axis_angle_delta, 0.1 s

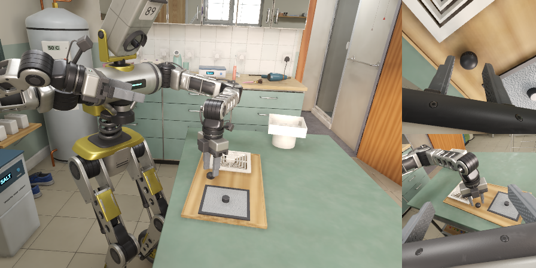R 350 -183 1163, 38 87 -31, 92 -40 0, 110. L 445 45 878, 1 0 -100, 95 -32 1, 43. Base. Camera 897 -596 1334, -57 73 -39, 78 63 4

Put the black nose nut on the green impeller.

right position: 0.0 0.0 0.0
left position: 0.0 0.0 -1.2; rotation: 0.14 -0.99 0.09 0.1
base: 0.0 0.0 0.0
